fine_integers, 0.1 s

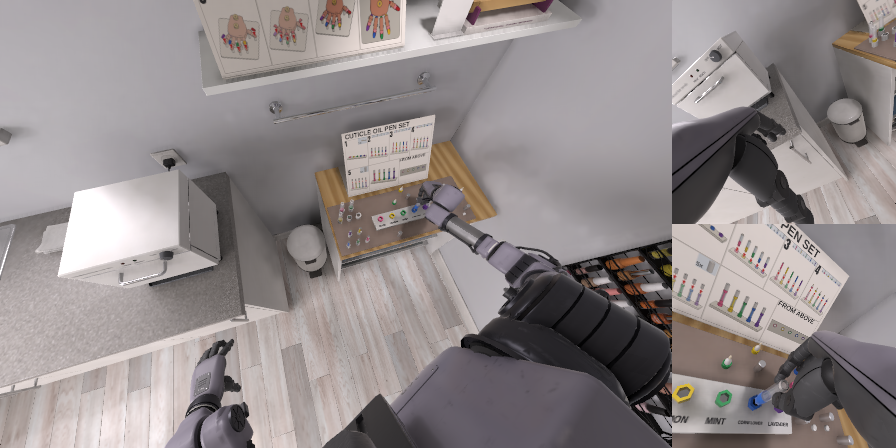R 346 -621 125, -1 0 -100, 72 -70 -1, 3, tips 14 33 124, 21 58 126, 5 45 63, -12 42 56, -28 40 51. L 300 259 229, 0 0 -100, -97 26 0, 96, tips 15 12 123, 26 -105 124, 5 -106 125, -16 -106 122, -40 -102 103. Base. Camera 206 -37 960, 31 -25 -92, -63 -78 0
34643,-62111,12472,-28907,-12202,79,304,1365,3322,12407,2138,5779,12556,500,4473,6294,-1170,4210,5602,-2762,3957,5107,29998,25936,22938,19139,-24885,23,9600,1503,1201,12308,2592,-10544,12443,500,-10620,12530,-1612,-10635,12168,-3973,-10203,10318,0,0,0

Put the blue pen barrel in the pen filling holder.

34539,-62338,12225,-28935,-12206,92,0,1776,5042,11807,2037,4070,11857,500,4475,6285,-1146,4131,5648,-2739,3965,5100,30022,25977,22957,19146,-24891,10,9600,1500,1194,12310,2592,-10540,12445,500,-10616,12531,-1612,-10633,12168,-3972,-10201,10319,4,-2,-1
